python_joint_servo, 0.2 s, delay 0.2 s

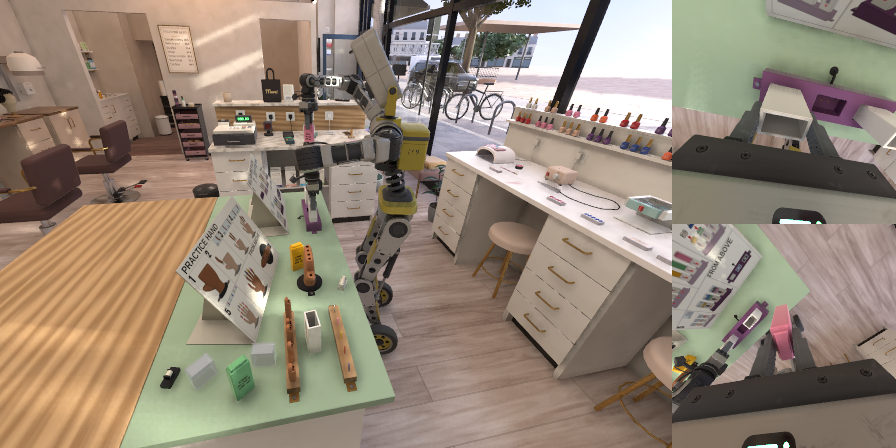R joints 135 45 -117 99 -59 93 -118, 420 -220 398, 0 0 -100, -25 -97 0, 23. L joints 89 34 -110 117 80 -72 102, 353 102 118, 0 0 -100, 29 -96 0, 58. Torso joints 456. Base. Camera 139 1243 696, 8 -86 -51, -99 -10 2
right.servo_j([2.363, 0.787, -2.040, 1.733, -1.027, 1.619, -2.065])
right.gripper.move(0.023)
left.servo_j([1.555, 0.587, -1.921, 2.037, 1.390, -1.260, 1.772])
left.gripper.move(0.058)
torso.move(0.456)
base.move(0.000, 0.000, 0.000)

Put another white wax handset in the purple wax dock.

right.servo_j([2.364, 0.787, -2.039, 1.733, -1.026, 1.620, -2.065])
right.gripper.move(0.000)
left.servo_j([1.526, 0.579, -1.935, 2.019, 1.358, -1.242, 1.773])
left.gripper.move(0.048)
